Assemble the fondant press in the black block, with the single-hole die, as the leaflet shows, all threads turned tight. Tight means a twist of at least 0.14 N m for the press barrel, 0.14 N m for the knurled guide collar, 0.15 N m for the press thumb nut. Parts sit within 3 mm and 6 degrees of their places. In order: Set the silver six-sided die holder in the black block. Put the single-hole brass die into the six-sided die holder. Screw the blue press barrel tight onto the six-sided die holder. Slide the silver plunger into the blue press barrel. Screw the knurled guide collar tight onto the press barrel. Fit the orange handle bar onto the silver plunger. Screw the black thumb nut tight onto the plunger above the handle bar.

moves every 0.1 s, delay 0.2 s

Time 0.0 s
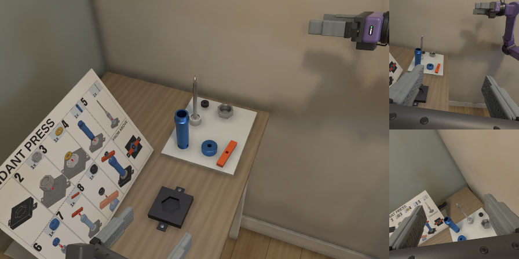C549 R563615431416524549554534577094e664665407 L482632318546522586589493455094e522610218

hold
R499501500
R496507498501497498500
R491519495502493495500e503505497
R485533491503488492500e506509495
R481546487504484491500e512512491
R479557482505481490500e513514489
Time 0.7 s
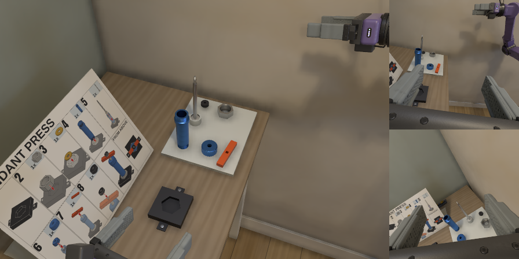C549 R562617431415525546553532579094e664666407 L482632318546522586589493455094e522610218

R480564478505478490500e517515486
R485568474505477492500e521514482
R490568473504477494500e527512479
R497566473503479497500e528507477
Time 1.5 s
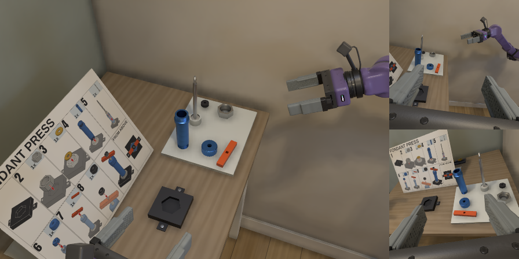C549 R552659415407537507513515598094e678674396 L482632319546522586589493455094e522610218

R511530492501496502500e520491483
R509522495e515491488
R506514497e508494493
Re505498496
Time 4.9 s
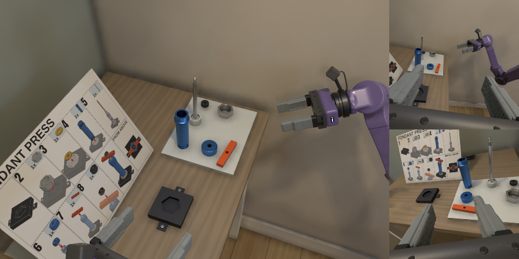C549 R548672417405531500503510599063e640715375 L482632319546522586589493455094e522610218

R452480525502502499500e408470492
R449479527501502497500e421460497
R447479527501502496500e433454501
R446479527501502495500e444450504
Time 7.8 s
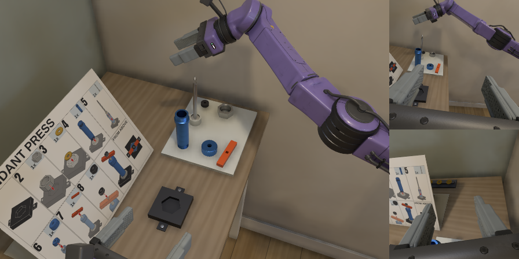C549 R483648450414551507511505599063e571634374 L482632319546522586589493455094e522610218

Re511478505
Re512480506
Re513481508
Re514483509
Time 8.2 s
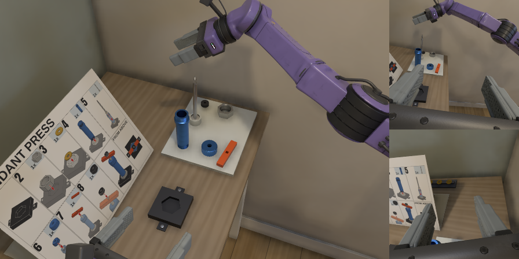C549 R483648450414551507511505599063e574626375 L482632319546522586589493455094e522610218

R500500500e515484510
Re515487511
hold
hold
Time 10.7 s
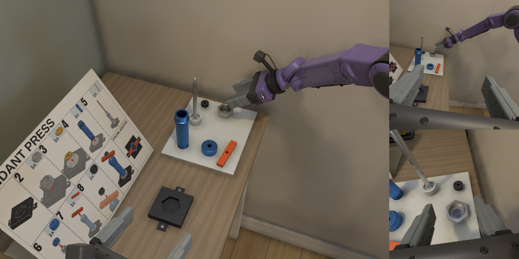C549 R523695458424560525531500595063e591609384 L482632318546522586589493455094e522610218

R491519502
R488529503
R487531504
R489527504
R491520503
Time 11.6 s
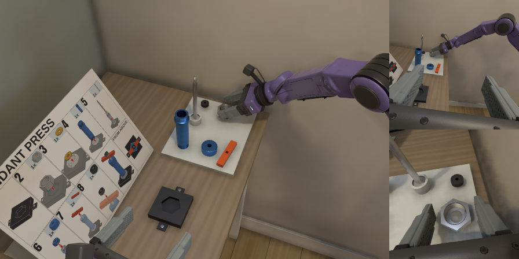C549 R517708459424560525532500595063e586620388 L482632319546522586589493455094e522610218

R500500500500500500460
R500500500500500500460
R500500500500500500460
R500500500500500500490
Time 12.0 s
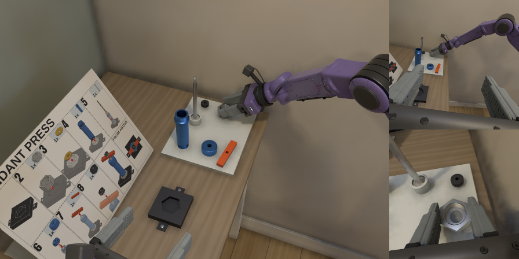C549 R517708459424560526532500595044e586620388 L482632319546522586589493455094e522610218

R500500500500500500490
R500500500500500500490
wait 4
R498489493500498500500e504490497
R495479483500495500500
R488473465500490500500
R483476449500484500500
R479480437500479500500
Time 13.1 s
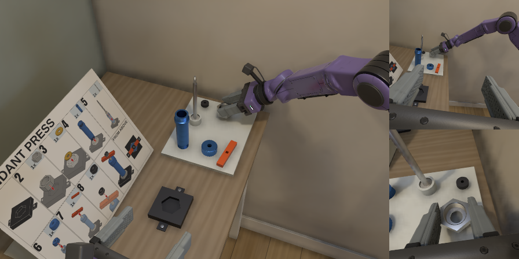C549 R516704456424560523529500596044e587618387 L482632319546522586589493455094e522610218

R477484433500475500500
R477488431499472500500
R477490431499471500500
R477492431500470500500
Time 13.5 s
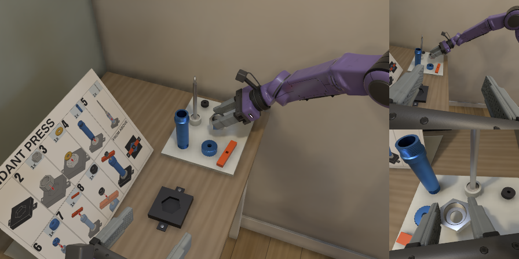C549 R509697435420560504504499600044e587610380 L482632318546522586589493455094e522610218

R477494431500470500500
R476497431500470500500
R476501432499472500500
R474507435499475500500
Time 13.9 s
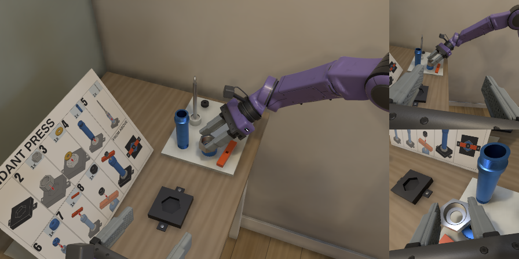C549 R501694410424560476469499595044e585608375 L482632318546522586589493455094e522610218

R474513441500478500500
R476517454500484500500
R481517469500489500500
R489512484
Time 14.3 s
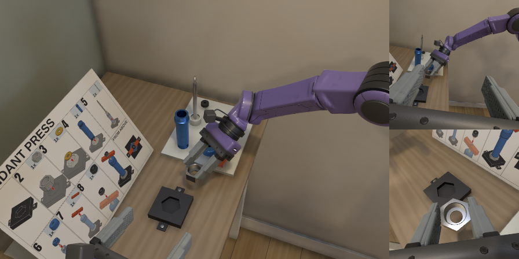C549 R493697388435561454442500582044e580611371 L482632318546522586589493455094e522610218

R495505494
hold
hold
hold
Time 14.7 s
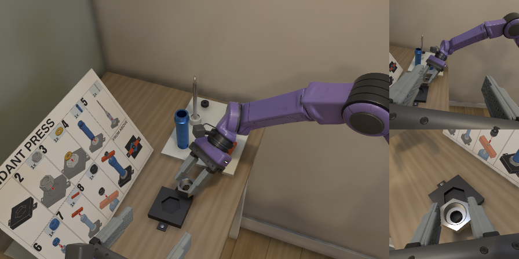C549 R489701382438561450437500577044e576617369 L482632319546522586589493455094e522610218

R489504491
R478507483
R472510476
R474510478
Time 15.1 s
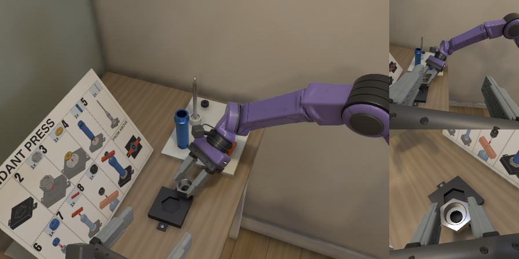C549 R487702381438560450437500577044e576617369 L482632319546522586589493455094e522610218

R483509485500500501500
R492508493
R499508499
R501507501
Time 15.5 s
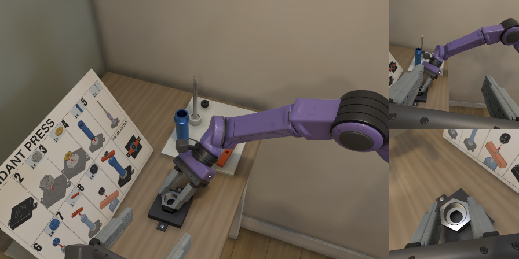C549 R479705373438560450437500577044e571623365 L482632318546522586589493455094e522610218

R500505501
hold
hold
hold
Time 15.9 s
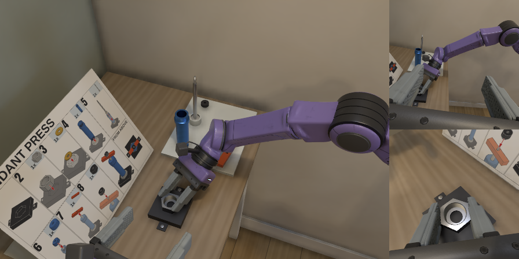C549 R478708374438560449437500577044e571625366 L482632319546522586589493455094e522610218

R501503500
R501505500
R501505500
R500503500500500500513
R500501500
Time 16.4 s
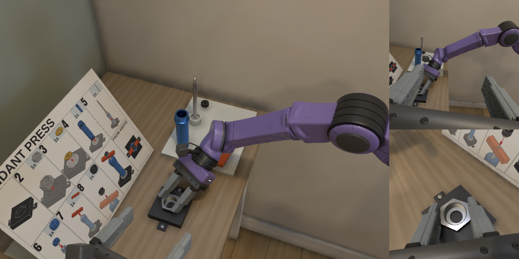C549 R479709374438560449437500577044e570626366 L482632318546522586589493455094e522610218

hold
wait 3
R503489502 L504500489499500501460
R507478505500501500500 L508500477499500502460
R511465510499506501500 L512500463498499504460
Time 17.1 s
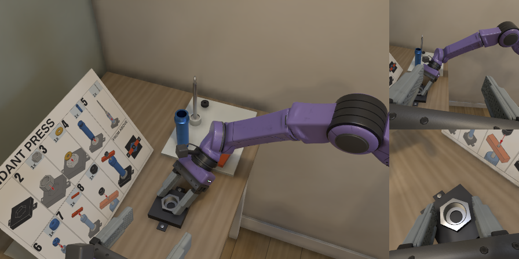C549 R479709374438560449437500577057e570626366 L482632318546522586589493455094e522610218

R514457514498512502500e521459498 L515500454498499505481
R517452520497520504500e528451495 L516501451497499505500
R519449525497526505489 L516502453497500505500
R520449529497529506500 L513502462497500504500
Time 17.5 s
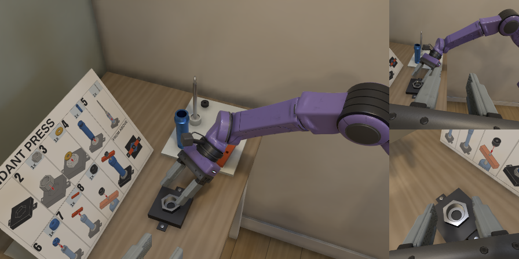C549 R481699377434559453442500581057e574617366 L486632308544525586590496456042e526608208

R519449531498528505500 L510501471498501504500
R517448531499524503500 L506501483
R513448530500519500500
R507448526500511498500 L500500499500500500500
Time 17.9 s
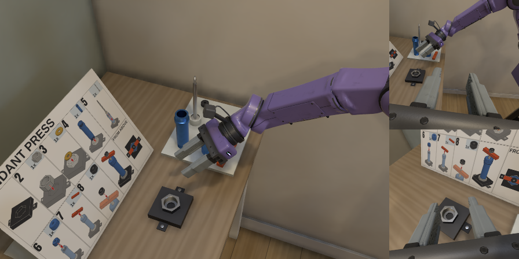C549 R488681386419553475471500596046e586600361 L491632294542530586590499457042e534608195

R501450522501504495500
R497458516501498494500
R496469510501495494500
R497483505501495496500
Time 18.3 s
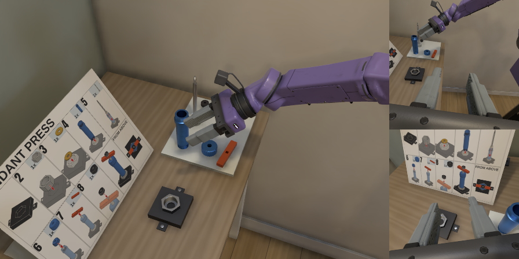C549 R491663396416554490488500599046e593592354 L491632292542531585590500456042e535608194

hold
hold
hold
R500500500 B501500499
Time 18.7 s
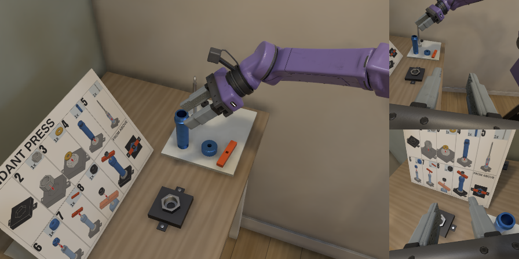C549 R490654399420559486483500598046e592592353 L491632292542531586590500456042e535608194

B507500489
B519500472
R499501503 L499501503 B532499453
R498504506 B541498441
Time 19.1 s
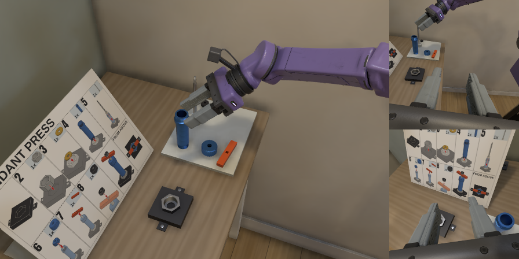C549 R491654400420559487483499599046e592592354 L491632293542531585590500455042e533608195

B544498437
R501502503499500500500 L500500503 B540498443
B531499455
R503496496 B518499474
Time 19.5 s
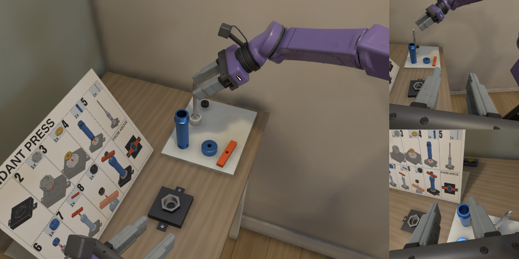C549 R497655427419559499499500600046e590592365 L481633321555531578582500442042e508608217

R501496495 B509500493
L501499495 B511500504
B522500509
R497502501 B536500513
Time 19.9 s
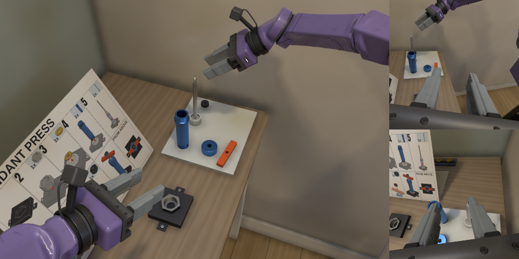C549 R503655442419559506507500600046e590592373 L477633339562531572576500435042e495608232

L495503505 B548500516
B557501519
B563501521
R499499498 B567501522
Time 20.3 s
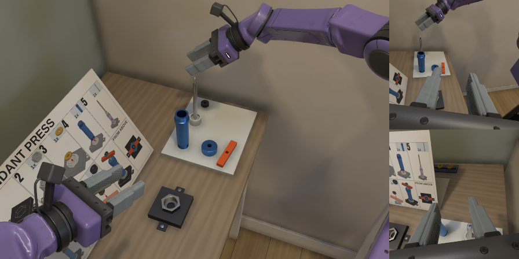C549 R489654446419558504504500600046e577592380 L466632342559531575578500438042e487608237

B568501521
B567501522
B563501520
B556501518
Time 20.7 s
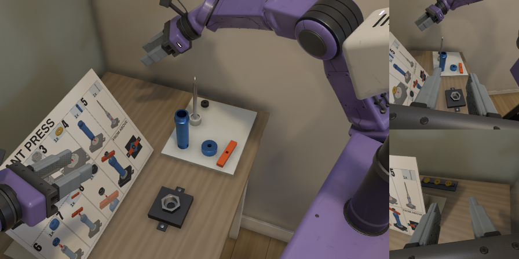C549 R458654456419559499498500600046e551592395 L442632350555531578582500443042e470608247

R502498499 B547501515
B537500512
B525500507
R503499500 B512500504
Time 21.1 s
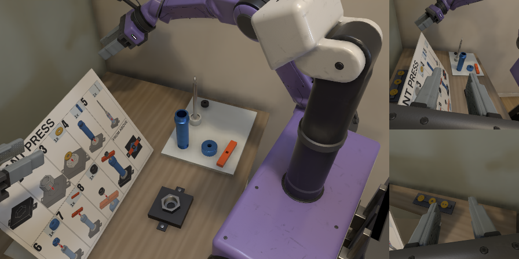C549 R430655463419559494493500600046e527592407 L420633357550531581585500447042e454608255

hold
hold
hold
hold
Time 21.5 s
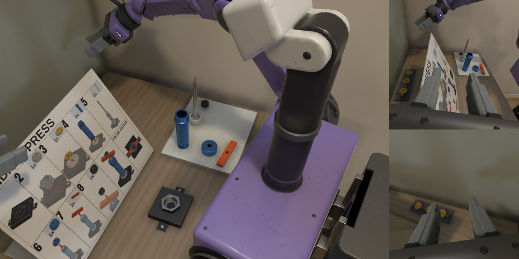C549 R422655465419559493491500600046e520592411 L414633359549531581586500448042e449608257

hold
R495514496500491497500 B500500500
R492526490501482495500
R488539485502474493500
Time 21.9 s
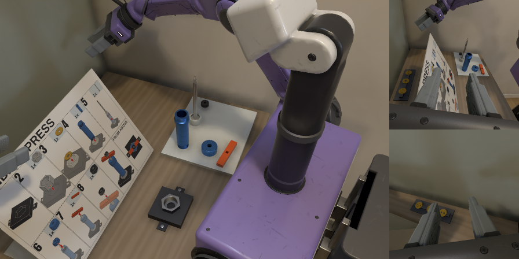C549 R423655465419559493492500600046e520592410 L415633358549531581586500448042e449608257

R485545483502472493500
R484547480502472494500
R484545477501474496500
R484542474500478499500
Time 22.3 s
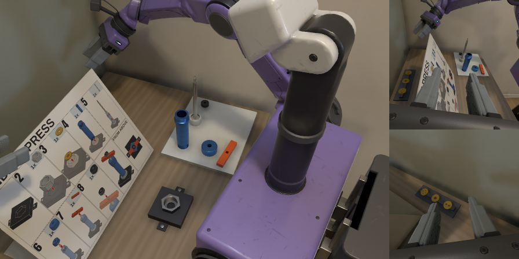C549 R419666460428565474466500594046e514600419 L415632358549531582586500448042e449608257

R483540471499481501500
R482538469498485503500
R481535467497488504500
R479532465496492505500
